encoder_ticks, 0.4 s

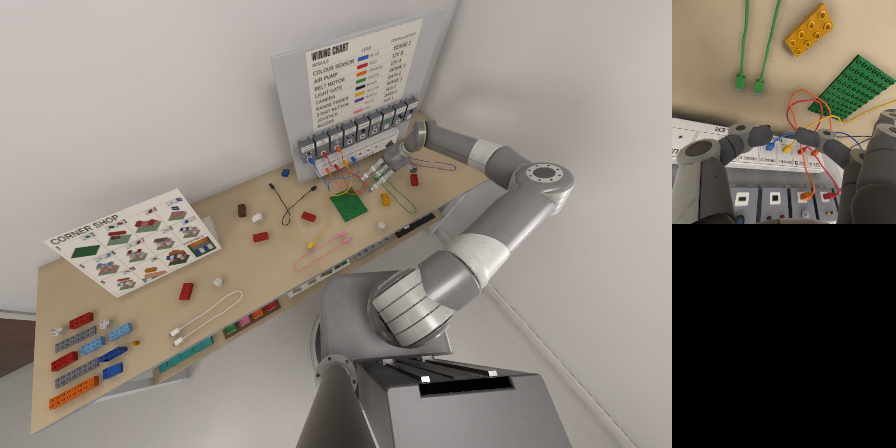R joints 62 80 69 90 -76 57 -137, 692 -100 131, 23 37 -90, -74 66 8, 27, tips 0 -26 158, 30 122 159, 0 24 160, -30 121 160. Torso joints 854. Base. Head -4 62. Camera 4 151 924, 47 -3 -88, -7 -100 0
2748,2955,2829,3074,1185,2692,486,27,0,-26,158,30,122,159,0,24,160,-30,121,160,854,0,0,2048,2002,2753

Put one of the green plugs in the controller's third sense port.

2726,3013,2817,2979,1179,2690,442,27,0,-26,158,30,125,157,0,24,160,-30,126,156,853,0,0,2048,2004,2753
